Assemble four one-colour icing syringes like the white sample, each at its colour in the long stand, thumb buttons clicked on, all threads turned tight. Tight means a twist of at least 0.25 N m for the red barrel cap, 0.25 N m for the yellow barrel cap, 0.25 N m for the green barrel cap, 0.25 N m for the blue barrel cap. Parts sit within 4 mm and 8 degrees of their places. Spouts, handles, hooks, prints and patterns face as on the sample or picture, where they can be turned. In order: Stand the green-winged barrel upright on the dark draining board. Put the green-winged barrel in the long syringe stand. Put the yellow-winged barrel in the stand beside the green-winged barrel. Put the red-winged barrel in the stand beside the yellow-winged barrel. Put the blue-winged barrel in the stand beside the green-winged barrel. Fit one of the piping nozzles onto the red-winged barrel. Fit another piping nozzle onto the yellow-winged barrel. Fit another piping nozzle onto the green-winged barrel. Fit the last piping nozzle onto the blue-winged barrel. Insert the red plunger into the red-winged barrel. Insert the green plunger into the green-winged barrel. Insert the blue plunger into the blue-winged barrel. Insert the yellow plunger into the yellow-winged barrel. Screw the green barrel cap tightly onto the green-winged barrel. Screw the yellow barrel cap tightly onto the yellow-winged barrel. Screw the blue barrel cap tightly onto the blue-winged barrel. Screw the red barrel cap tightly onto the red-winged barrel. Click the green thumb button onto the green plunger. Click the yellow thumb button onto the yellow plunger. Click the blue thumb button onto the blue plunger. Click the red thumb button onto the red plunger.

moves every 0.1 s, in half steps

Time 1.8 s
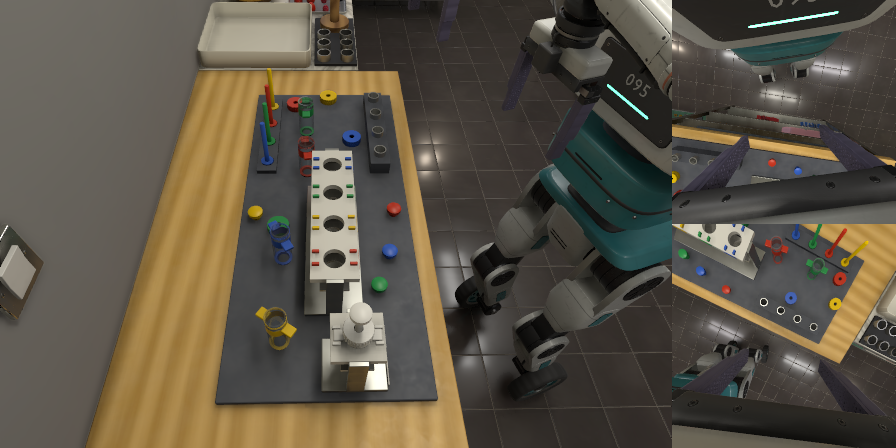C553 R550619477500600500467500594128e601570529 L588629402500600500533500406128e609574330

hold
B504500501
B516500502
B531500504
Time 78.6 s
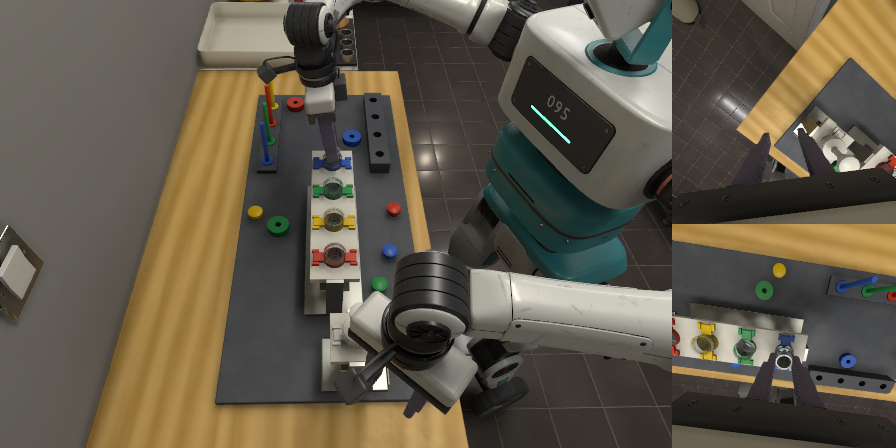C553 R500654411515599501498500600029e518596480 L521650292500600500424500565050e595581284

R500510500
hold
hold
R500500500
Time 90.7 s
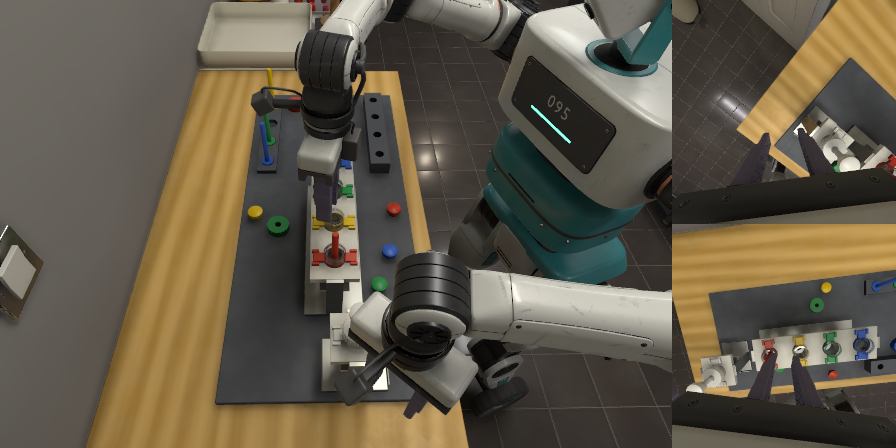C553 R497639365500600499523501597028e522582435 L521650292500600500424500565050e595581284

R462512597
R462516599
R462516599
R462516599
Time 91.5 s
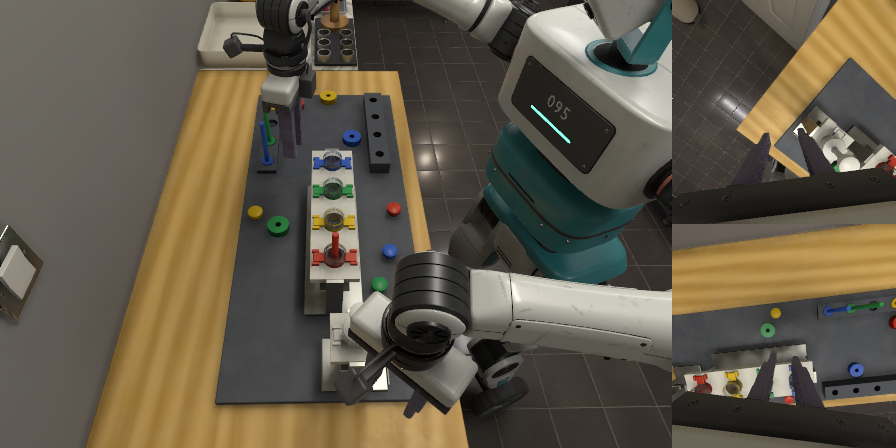C553 R480646408500600499523501597028e518587472 L521650292500600500424500565050e595581284

R464516598
R462516597
R462516597
R462516597
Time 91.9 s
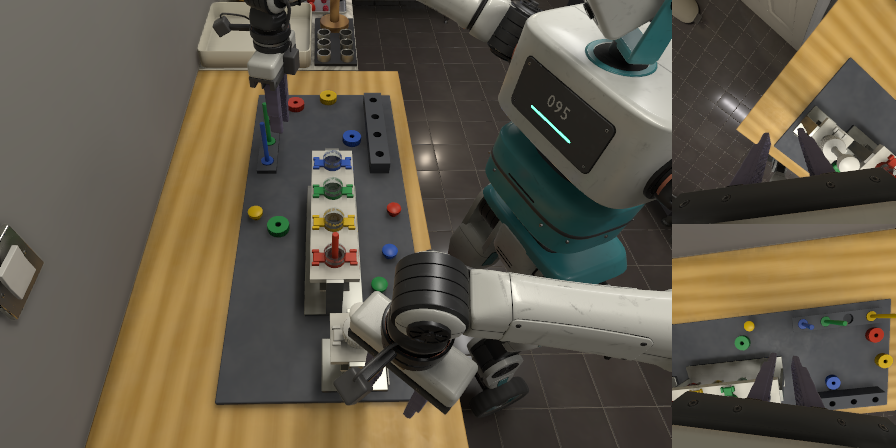C553 R472649429500600499523501597028e521592485 L521650292500600500424500565050e595581284

R462518597e516510540
R462516599
R462514597
R465516590
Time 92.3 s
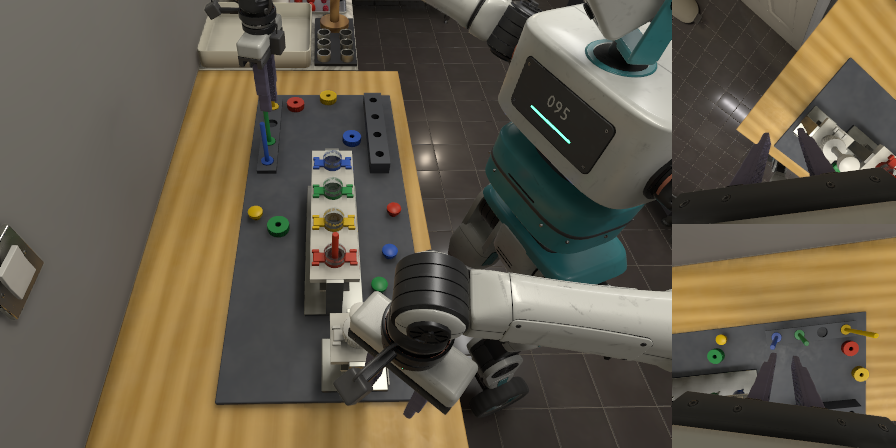C553 R464653451500600499523501597028e525595494 L521650292500600500424500565050e595581284

R475522563
R485526534
R493518513
R498506504
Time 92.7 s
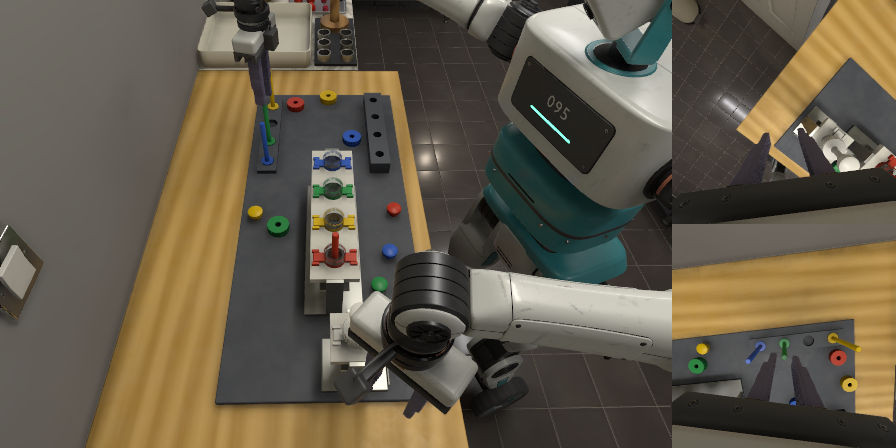C553 R460658460500600499523500597028e525597496 L521650292500600500424500565050e595581284

hold
hold
R500500500
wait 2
R500518500
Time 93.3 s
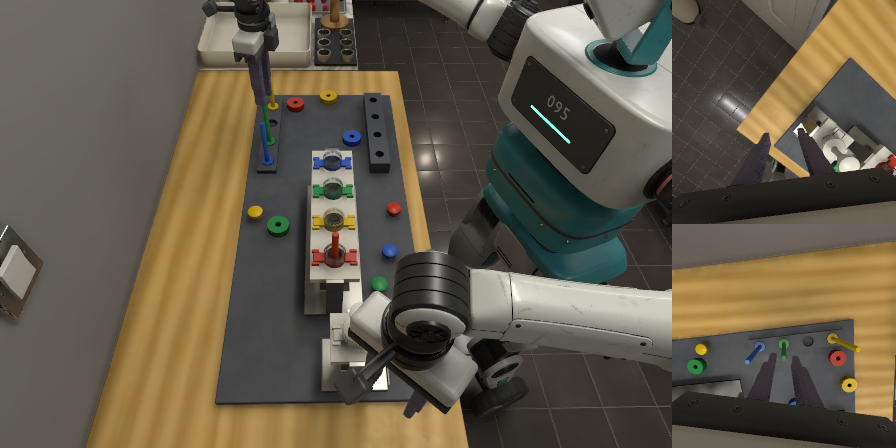C553 R460658460500600500523500597028e525597496 L521650292500600500424500565050e595581284

R500536498
R498542500
R500538500
R500522500
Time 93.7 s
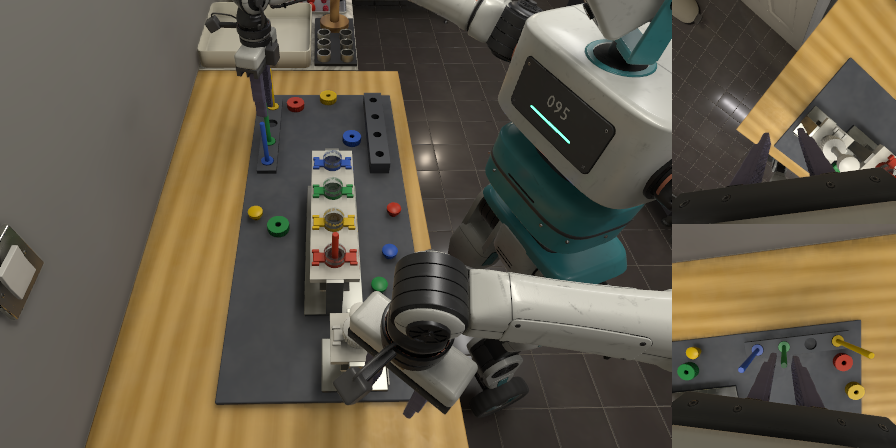C553 R460667460500600500523500597028e525600497 L521650292500600500424500565050e595581284

hold
hold
R500500498500500500472
hold
hold
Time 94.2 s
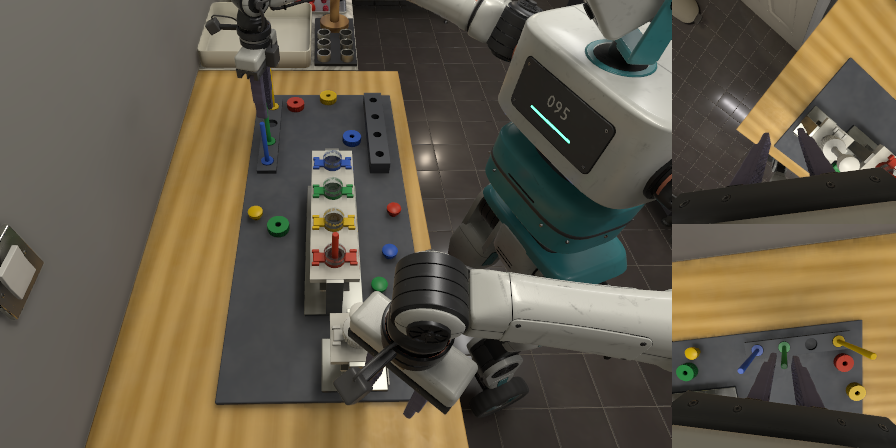C553 R460667460500600500524500597028e525601497 L521650292500600500424500565050e595581284

hold
hold
hold
hold
hold
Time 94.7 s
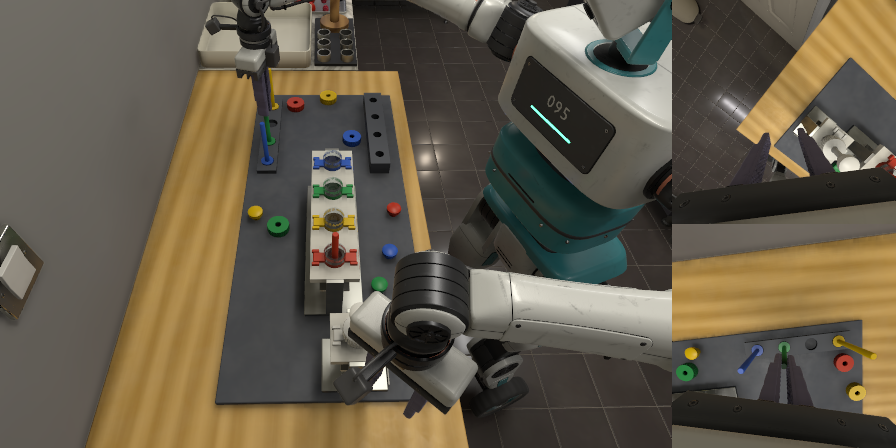C553 R460667460500600500524500597010e525601497 L521650292500600500424500565050e595581284

R500478500
R502452498
R508424485e503464492
R515406474
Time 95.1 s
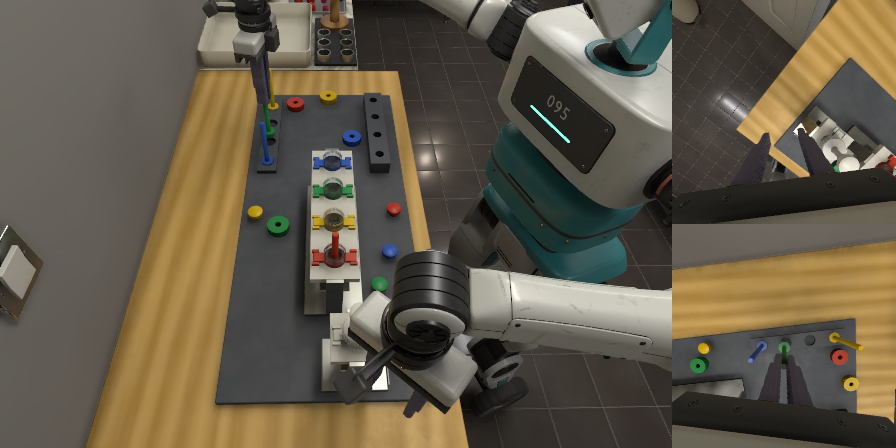C553 R461654458500600500524500597010e525597496 L521650292500600500424500565050e595581284

R521398468
R524402463
R529410453
R536422440
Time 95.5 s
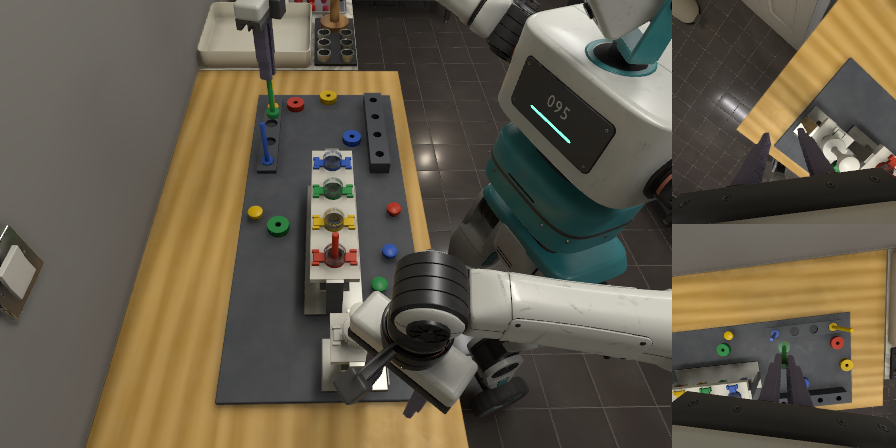C553 R467634449500600500524500597010e526588491 L521650292500600500424500565050e595581284

R544448425
R551474412
R555486408e495478470
R556486406
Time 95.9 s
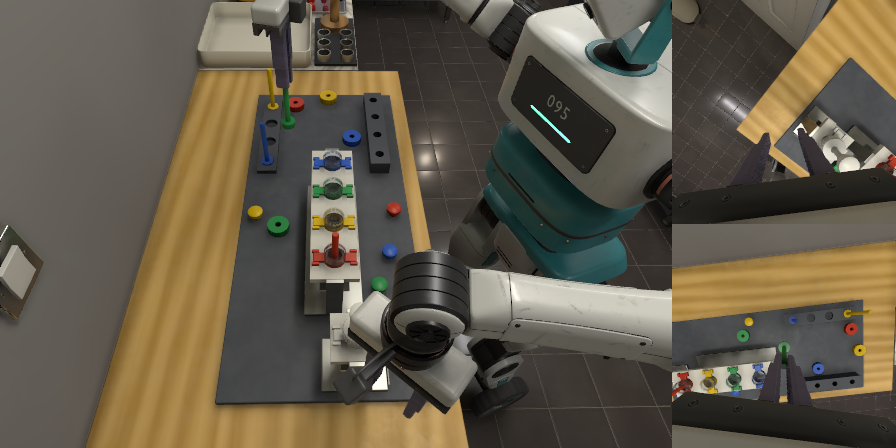C553 R478627430500600500524500597010e525583485 L521650292500600500424500565050e595581284

R556486406
R555488408
R555492408
R556496406
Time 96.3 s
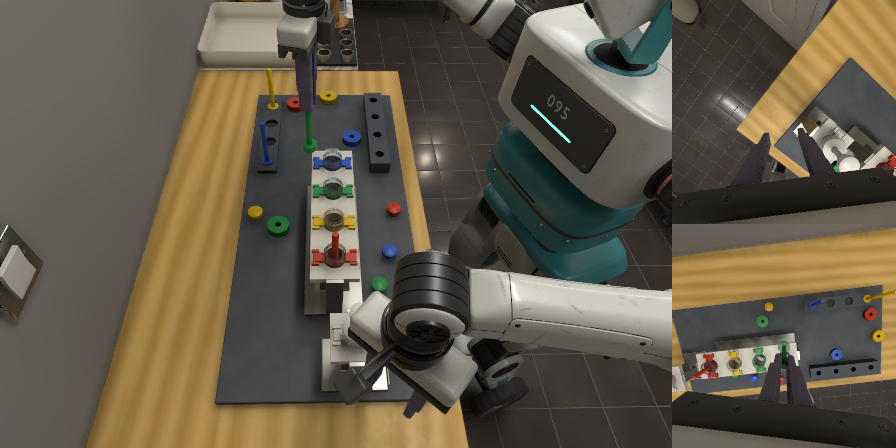C553 R490625409500600500524500597010e523579475 L521650292500600500424500565050e595581284

R556498406e498478440
R553502412
R537510436
R520518464
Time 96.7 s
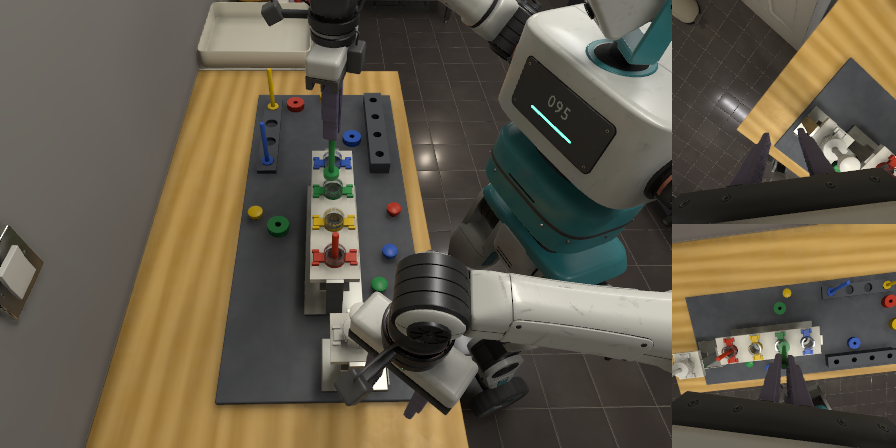C553 R500626392500600500523500597010e522575463 L521650292500600500424500565050e595581284

R508516485
hold
hold
hold
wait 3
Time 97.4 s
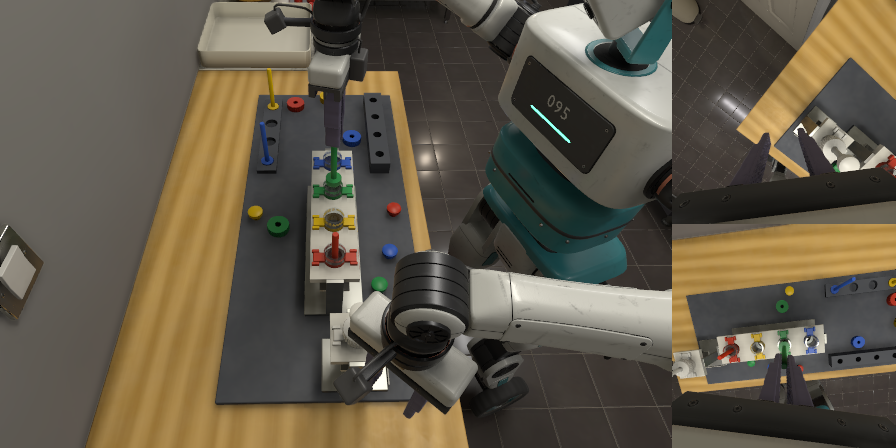C553 R501628391500600500523500597010e522576462 L521650292500600500424500565050e595581284

hold
R498502500
hold
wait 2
R500506502
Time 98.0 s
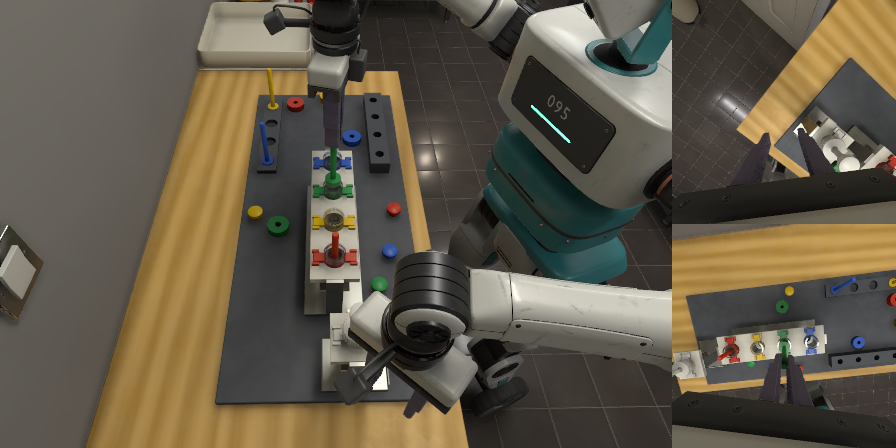C553 R500628391500600500523500597010e522576462 L521650292500600500424500565050e595581284

R500514502
R500522500
R500528498
R500542500
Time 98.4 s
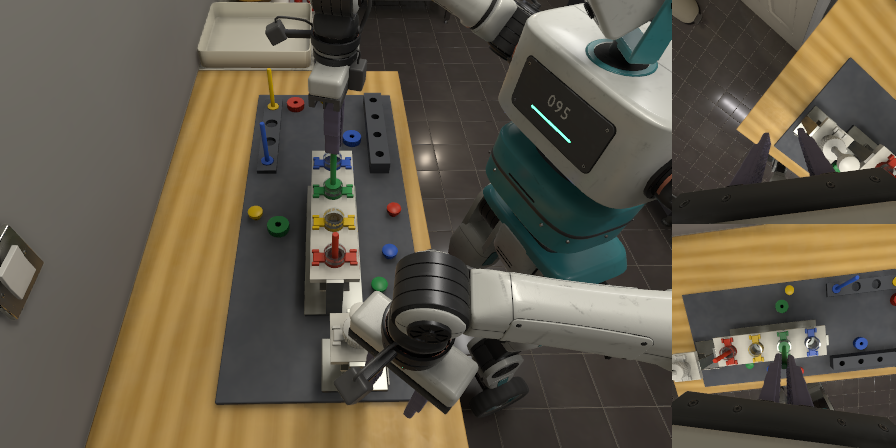C553 R500633392500600500523500597010e521578463 L521650292500600500424500565050e595581284

R500556500
R498562500
R498562500
R500554500e494516505
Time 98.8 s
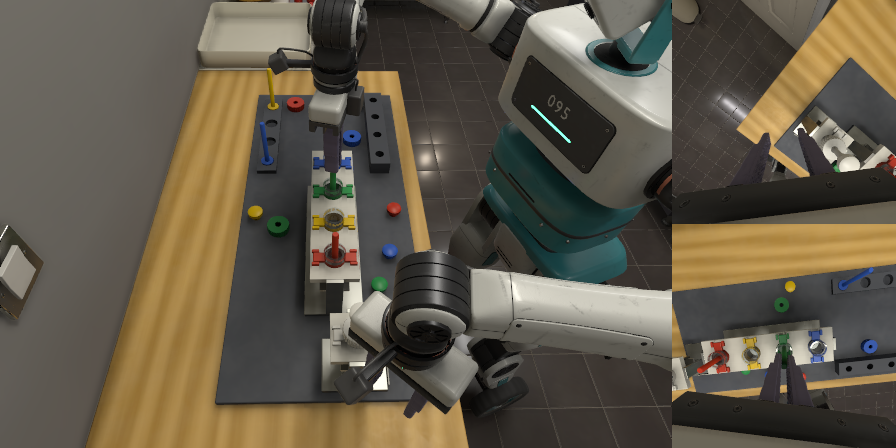C553 R500645392500600500523500597010e519583464 L521650292500600500424500565050e595581284

R500546500
R500536500
R500530500
R498524500
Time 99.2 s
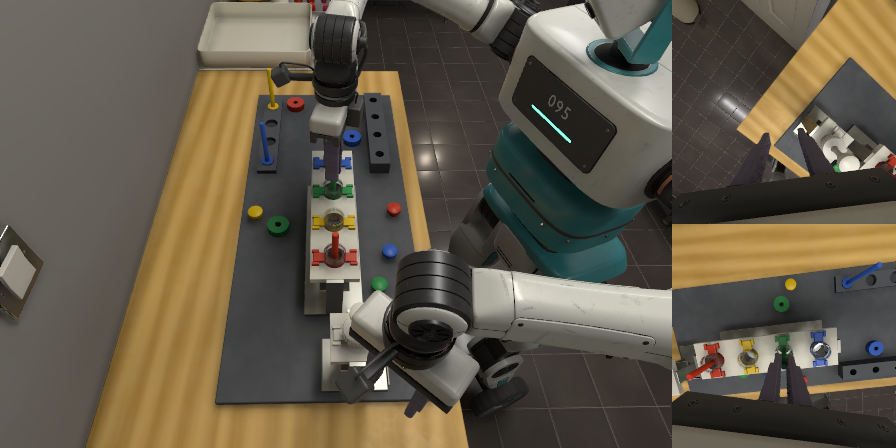C553 R500649392500600500524500597010e518585465 L521649292500600500424500565050e595581284

hold
R498514500
R500504500
R500500500
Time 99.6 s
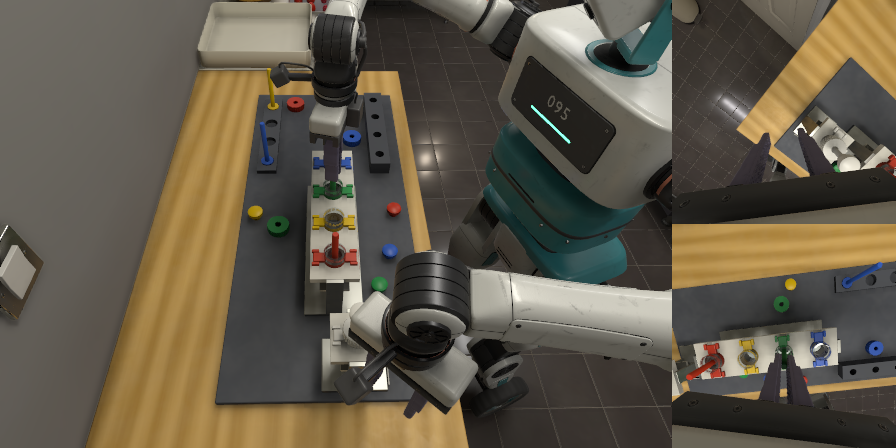C553 R500649392500600500523500597010e518585465 L521650292500600500424500565050e595581284

R500498500
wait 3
R500498500500500500513
hold
hold
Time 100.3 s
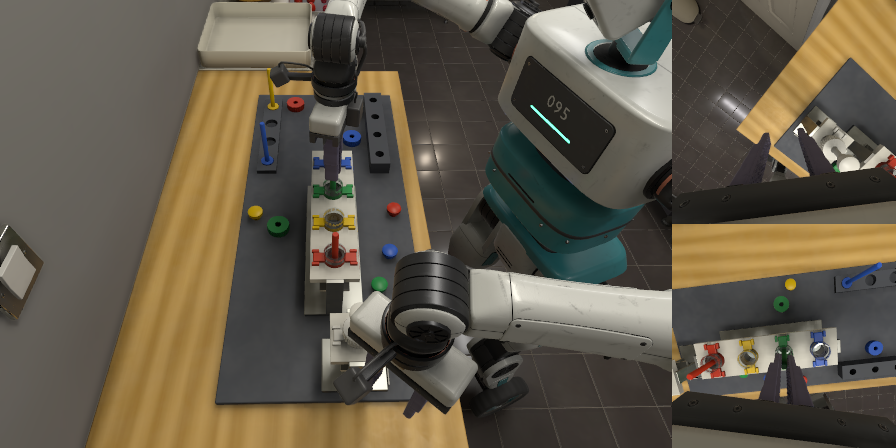C553 R500649392500600500523500597014e518585465 L521650292500600500424500565050e595581284

hold
hold
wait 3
R500480500
R496460504500500500505
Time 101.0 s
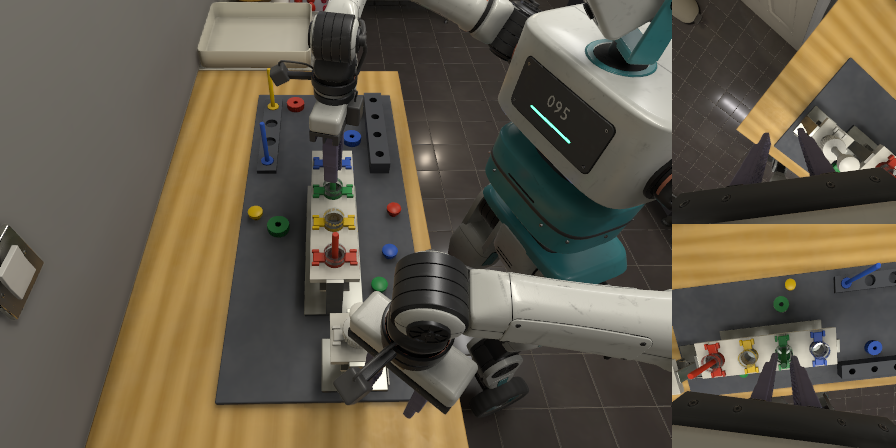C553 R500647392500600500523500597023e518584464 L521650292500600500424500565050e595581284

R479456526
R459464551
R447488568e507502544
R442512577e505512548
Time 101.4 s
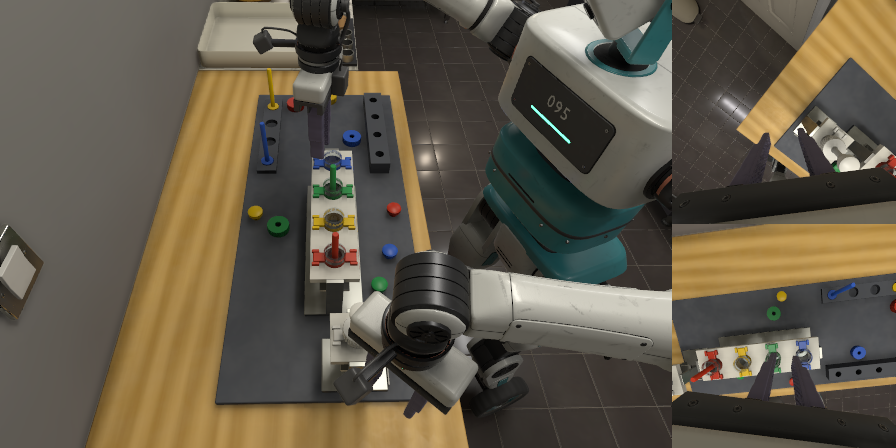C553 R493640401500600500523500597028e520583471 L521650292500600500424500565050e595581284

R438524577e503520546
R438528577
R440528577
R440530577
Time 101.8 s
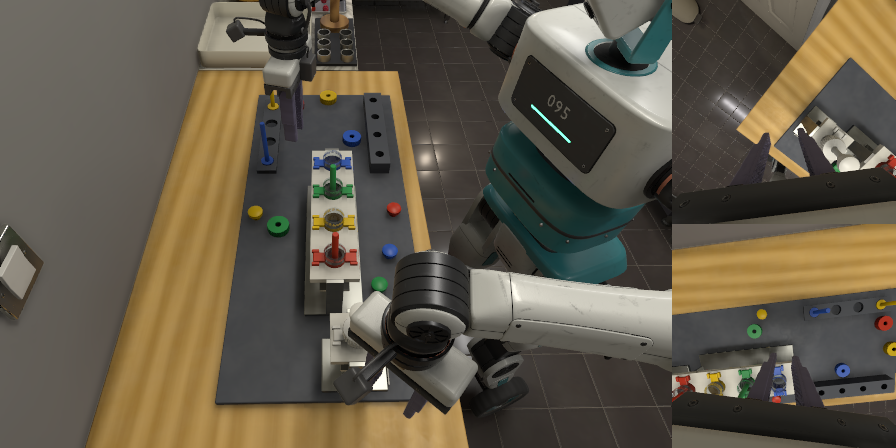C553 R479646418501600499523500597028e521588480 L521650292500600500424500565050e595581284

R438528577
R438528577
R440528577
R445528570
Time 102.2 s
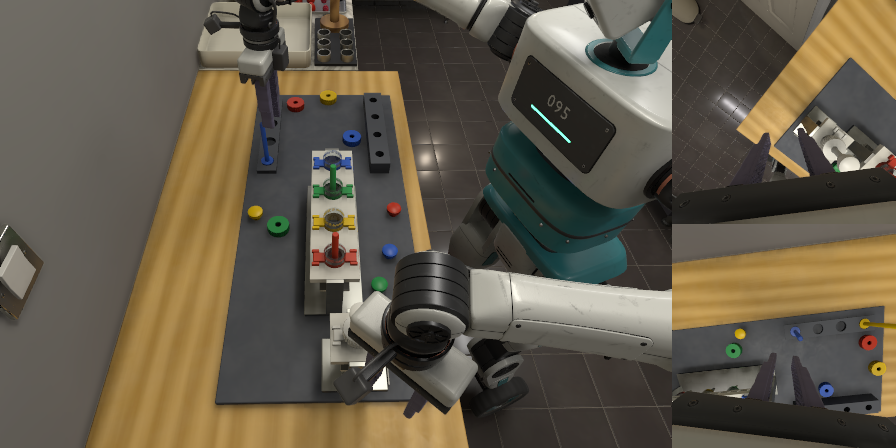C553 R466652435501600499523500597028e521593485 L521650292500600500424500565050e595581284

R461528550
R479528526e500506504
R491518509
hold
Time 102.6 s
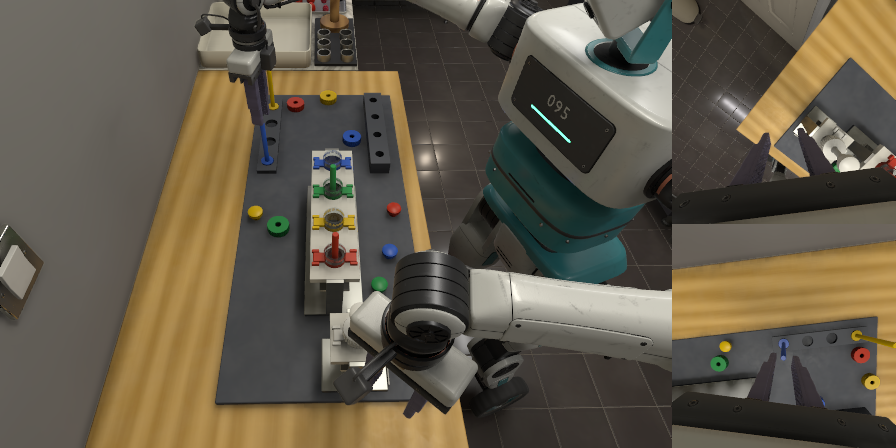C553 R460658443500600500523500597028e521595486 L521650292500600500424500565050e595581284

R500502500
hold
hold
hold
R500518500
